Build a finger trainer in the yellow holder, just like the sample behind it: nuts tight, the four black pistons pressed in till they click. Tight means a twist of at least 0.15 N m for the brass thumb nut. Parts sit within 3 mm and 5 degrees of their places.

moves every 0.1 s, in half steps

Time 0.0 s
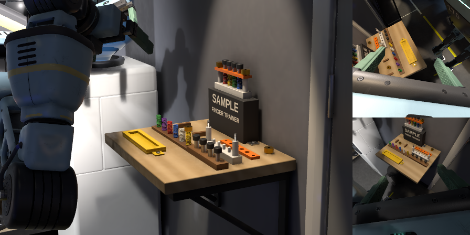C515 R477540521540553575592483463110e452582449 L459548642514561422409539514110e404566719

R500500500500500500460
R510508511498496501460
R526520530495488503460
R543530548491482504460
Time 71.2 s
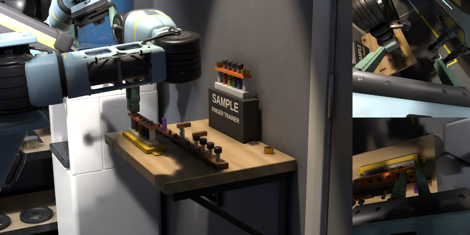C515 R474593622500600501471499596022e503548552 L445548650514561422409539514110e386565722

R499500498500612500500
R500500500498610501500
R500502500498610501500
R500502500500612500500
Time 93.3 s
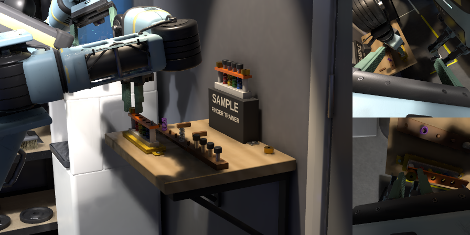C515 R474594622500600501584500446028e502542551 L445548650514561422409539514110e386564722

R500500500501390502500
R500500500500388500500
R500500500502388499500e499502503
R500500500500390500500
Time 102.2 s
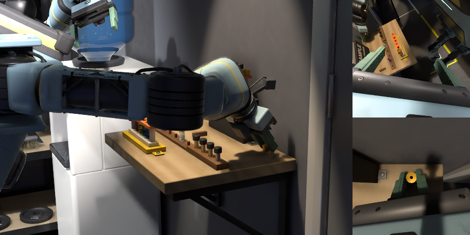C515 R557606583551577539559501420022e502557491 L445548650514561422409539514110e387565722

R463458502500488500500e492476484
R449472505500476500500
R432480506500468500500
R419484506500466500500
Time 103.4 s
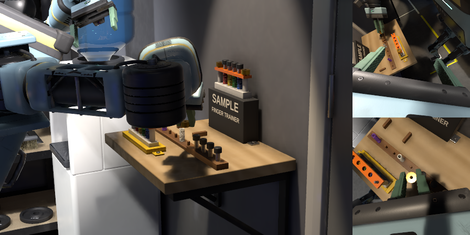C515 R506592587515577562597500476022e493551476 L445548650514561422409539514110e386565722

R415482503501466502500e496488495
R419484502501468502500
R434488501498474501500
R452490501498482501500
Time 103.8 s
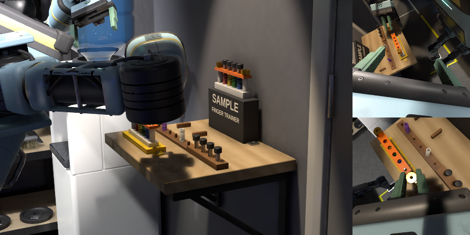C515 R490589587501577563600500498022e493549476 L445548650514561422409539514110e387565722

R474494501500490500500
R490498503
R498500501501498502500
hold
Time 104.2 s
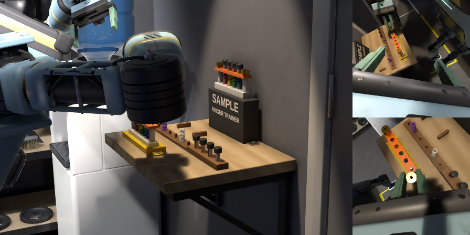C515 R487589587499577564600501501022e493549476 L445548650514561422409539514110e387565722

hold
hold
R500500518
R499500534
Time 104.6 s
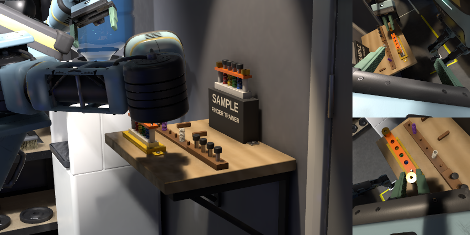C515 R487589590499577564600501501022e494549478 L445548650514561422409539514110e387565722

R498502532
R501504520
R500506509
R501506502
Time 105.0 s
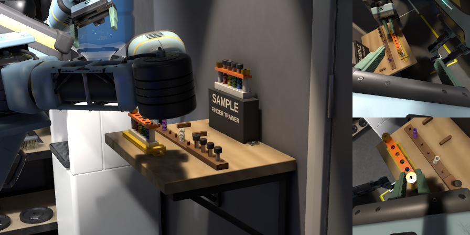C515 R487590594499577564600501501022e497549483 L445548650514561422409539514110e387565722

R500508500
R500508500
R499506498
hold
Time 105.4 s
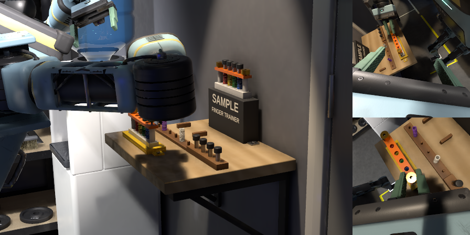C515 R487591594499577564600501501022e497550483 L445548650514561422409539514110e387565722

R500500500
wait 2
R500504500
R500506500500500500510e500496500
R500506500
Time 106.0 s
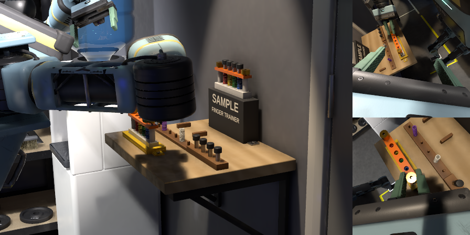C515 R487592594499577564600501501022e497550483 L445548650514561422409539514110e387565722

hold
hold
R500500500497500499500
R499502498486500498500
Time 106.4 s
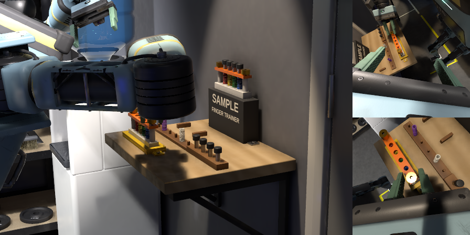C515 R487592594499577564600501501032e498549483 L445548650514561422409539514110e387565722

R499502498471500496500
R501504497463500498500
R501504497463500498500
R500504496463500498500
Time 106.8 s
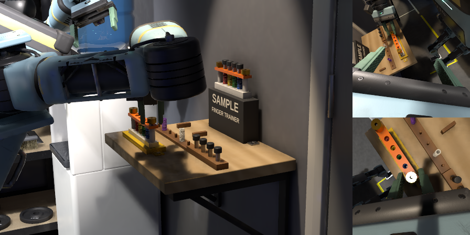C515 R487593593500590543600499501032e502543495 L445548650514561422409539514110e387565722

R500502496464500500500e514464565
R500500496464500500500
R500500496463500498500
R500500496463500498500
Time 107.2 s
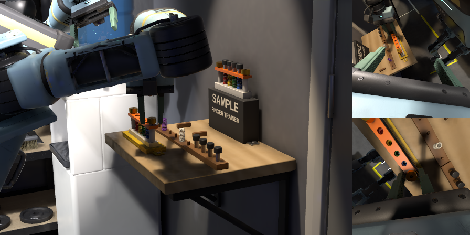C515 R487593592500599517600499501032e505536509 L445548650514561422409539514110e387565722

R500500496466494499500
R501500497479458499500
R499500498493418499500e502502513
R499502498500400500500
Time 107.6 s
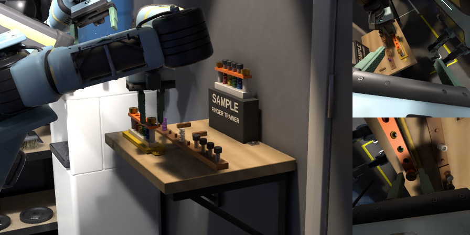C515 R487593592500600501595499532032e505534517 L445548650514561422409539514110e387565722

R500500500500398500500
R501500502500398500500e504516503
R501500502500398500500
R500500500500398500500e502508499
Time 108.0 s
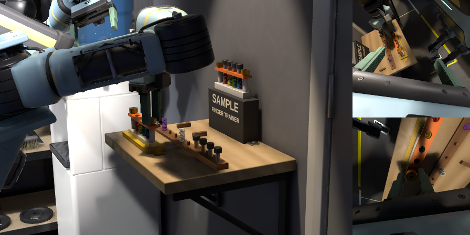C515 R487593592501600501546499589032e506537518 L445548650514561422409539514110e387565722

R500500500500396500500
R500500500500396500500
R500500500500398500500e502510499
R500500500500398500500
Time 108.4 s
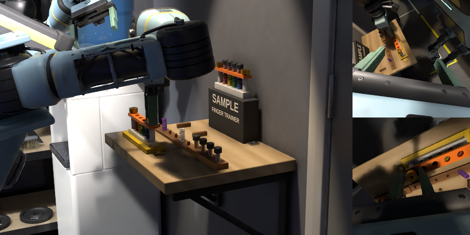C515 R487593592501600501470499596032e506540518 L445548650514561422409539514110e387565722

R500500500500398500500
R500502500500398500500
R500500500500406500500e501508502
R500500500500442500500
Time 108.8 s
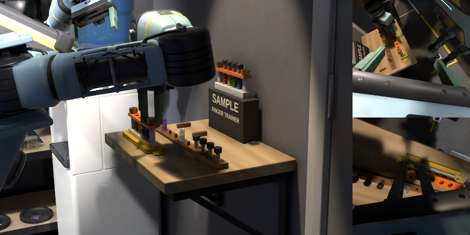C515 R487593592501600502413500550032e507543518 L445548650514561422409539514110e387565722

R500500500500478500500
hold
hold
R501498502500500500483
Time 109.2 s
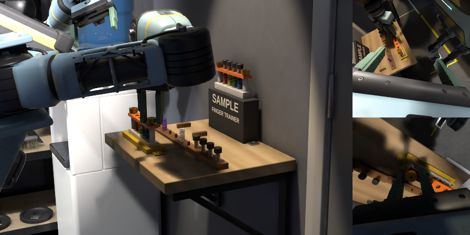C515 R487593592501600502409500541032e507543517 L445548650514561422409539514110e387565722

R503496501500504500500
R503498501500526500500
R500498500500554500500
R500498500500582500500e499488503
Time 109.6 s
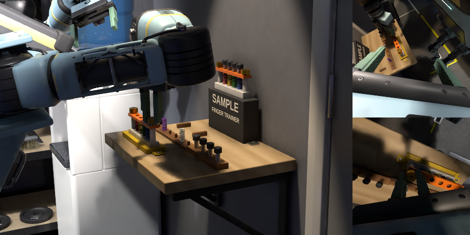C515 R487593592501600501419500559021e507542518 L445548650514561422409539514110e387565722

R500500500500600500492
R500500500500608500500e497486499
R500500500500610500500
R500500500500612500500e496480497
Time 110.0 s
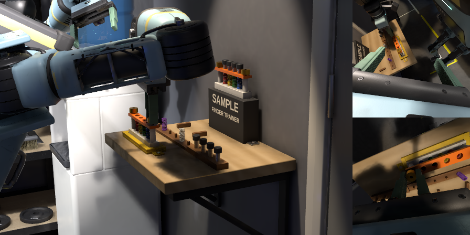C515 R487593592501600501484499599020e506540518 L445548650514561422409539514110e387565722

R500498500500612500500
R500498500500612500500
R500498500500610500500
R499500498500610500500e496482500
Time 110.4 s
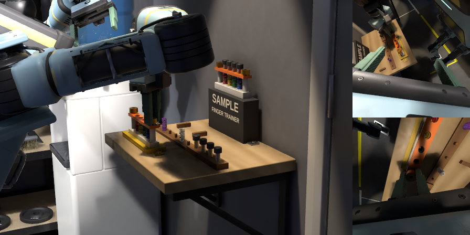C515 R487593592500600501563499578020e506536518 L445548650514561422409539514110e387565722

R499500498500612500500
R499498498500612500500
R502500499500612500500
R502500499499612498500e496482500
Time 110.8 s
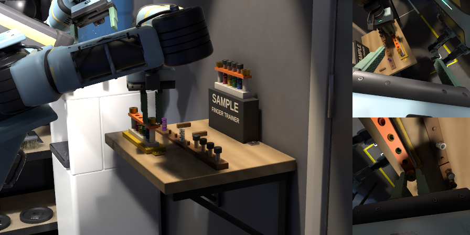C515 R487593592500600501600500505020e505533518 L445548650514561422409539514110e387565722

R502500499499610498500
R502500499499610498500e493474499
R501498497500612500500
R501500497500612500500
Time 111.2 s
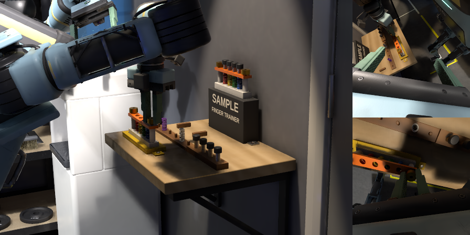C515 R487593592500600501571501429020e504529518 L445548650514561422409539514110e387565722

R499500498499610498500
R500500500499610498500e491474504
R502500499500604500500
R502500499500566500500
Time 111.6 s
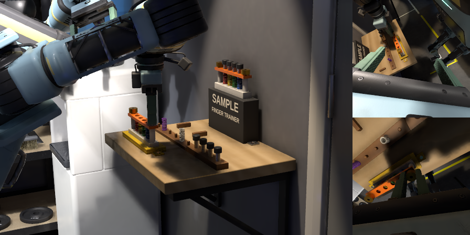C515 R487593592500600502498502400020e502524518 L445548650514561422409539514110e387565722

hold
R500500500499504498500
hold
hold
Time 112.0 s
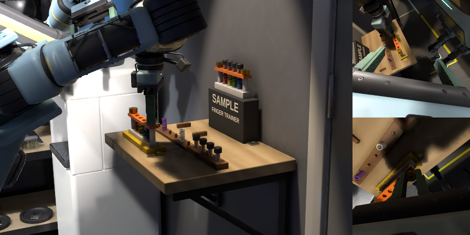C515 R487593592500600502487502401020e502524518 L445548650514561422409539514110e387565722

R500500500500472500510
R500500500500444500508
R500500500500418500500
R500500500500398500500e504514500
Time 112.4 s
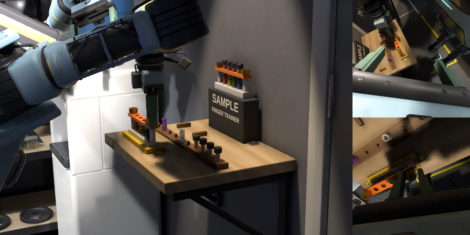C515 R487593592500600502524502403028e503527518 L445548650514561422409539514110e387565722

R500500500500390500500
R500498500500390500500
R500498500500390500500
R502500499500390500500e504514503
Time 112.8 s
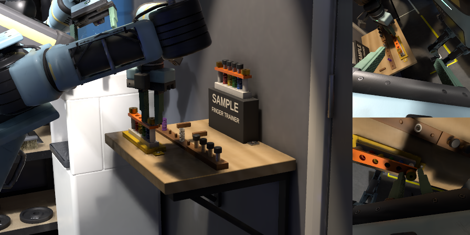C515 R487593592500600501588500452028e504531517 L445548650514561422409539514110e387565722

R500502500500388500500
R500500500500388500500
R500500500500388500500e504512498
R500500500500390500500
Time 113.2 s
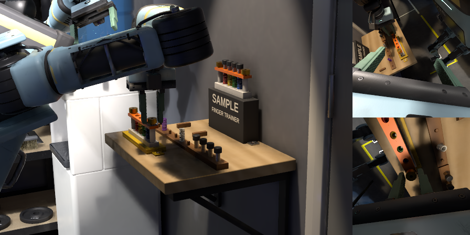C515 R487593592500600501594499533028e505534517 L445548650514561422409539514110e387565722

R498500501500390500500
R500500500500388500500
R500500500500388500500e503512501
R500500500500390500500
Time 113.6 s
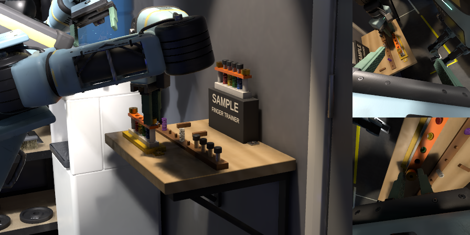C515 R487593592501600501538499592028e506538517 L445548650514561422409539514110e387565722

R501500502500390500500
R500502500500388500500e502512499
R500500500500388500500
R500498500500390500500
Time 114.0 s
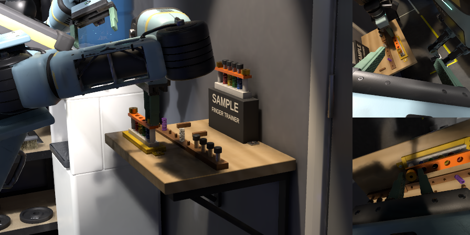C515 R487593592501600502457499590028e507540517 L445548650514561422409539514110e387565722

R500498500500390500500e501510502
R500502500500400500486
R500502500499460498500
R500502500499530498500
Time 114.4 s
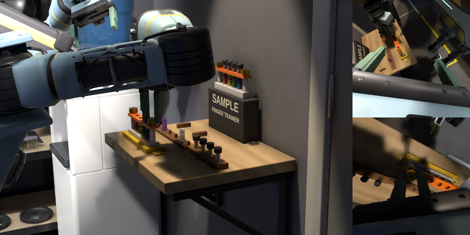C515 R487593592501600502413500549022e507542518 L445548650514561422409539514110e386565722

R500500500500578500500
R500500500500602500500e499486498
R500500500500610500500
R500500500500612500490e496480497
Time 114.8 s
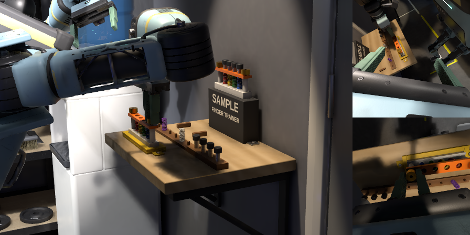C515 R487593592501600501464499593022e507540518 L445548650514561422409539514110e386565722

R500500500500612500500
R500500500500610500500
R500500500500610500500
R500500500500612500500e497486499
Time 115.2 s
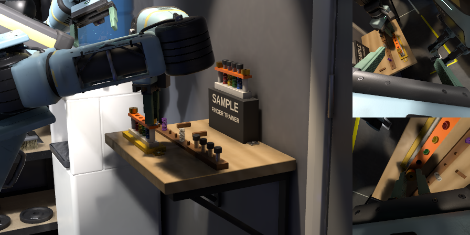C515 R487593592501600501545499589022e506538518 L445548650514561422409539514110e387565722

R500500500500612500500
R500500500500610500500e495480503
R500500500500610500500
R500500500500612500500
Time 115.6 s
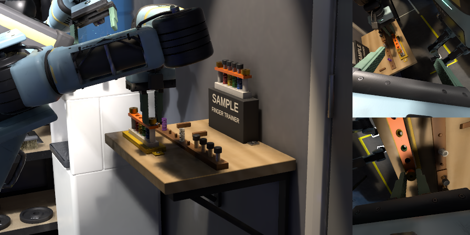C515 R487593592500600501596499526022e505534518 L445548650514561422409539514110e387565722

R500500500500612500500
R500500500500612500500e494478501
R502500499500610500500
R502500499499610498500
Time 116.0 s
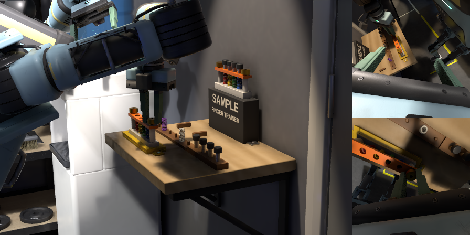C515 R487593592500600501584501446022e504530518 L445548650514561422409539514110e387565722

R500502500499612498500
R500502500500612500500e493480503
R499502498500612500500
R499502498500604500500
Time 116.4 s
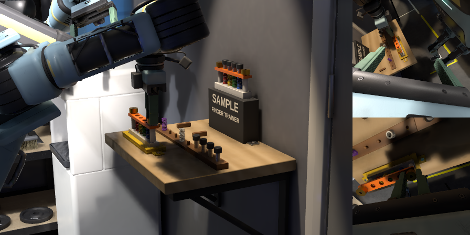C515 R487593592500600502516502401022e503526518 L445548650514561422409539514110e387565722

R501502497500564500500
hold
R502502499498504501500
hold
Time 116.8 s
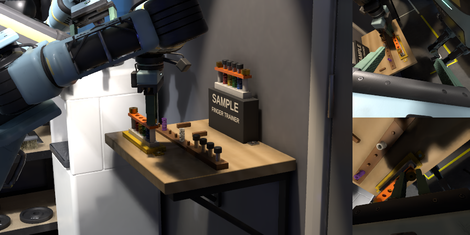C515 R487593592500600502487502401022e502525518 L445548650514561422409539514110e387565722

hold
R499502498499472498510e500498500
R499500498500444500506
R500500500500418500500
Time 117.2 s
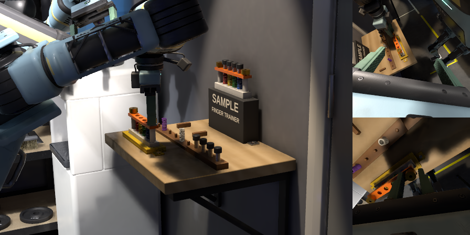C515 R487593592500600501507501400029e503526518 L445548650514561422409539514110e387565722

R503500501500398500500e506518499
R500500500500390500500
R500500500500390500500
R500500500500388500500e504514500
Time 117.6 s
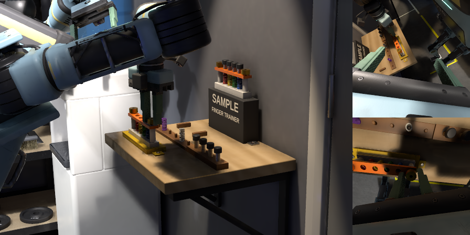C515 R487593592500600501576500435028e504530518 L445548650514561422409539514110e387565722

R501500502500388500500
R500500500500390500500
R500500500500390500500
R500500500500388500500e503512501
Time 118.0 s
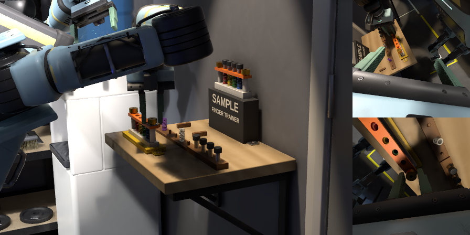C515 R487593592501600501599499513028e505534517 L445548650514561422409539514110e387565722

R500500500500388500500
R498500501500388500500
R500500500500390500500e504514498
R500500500500390500500
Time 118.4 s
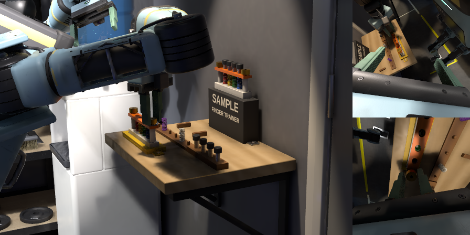C515 R487593592501600501557498582028e506537517 L445548650514561422409539514110e387565722

R500500500500388500500
R500500500500388500500e502510499
R500500500500390500500
R501500502500390500500
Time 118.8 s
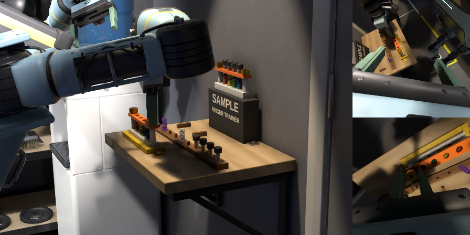C515 R487593592501600502487498599028e506540517 L445548650514561422409539514110e386565722

R500500500498388501500
R500500500499388498500e502510504
R500500500500402500487
R500500500500462500500
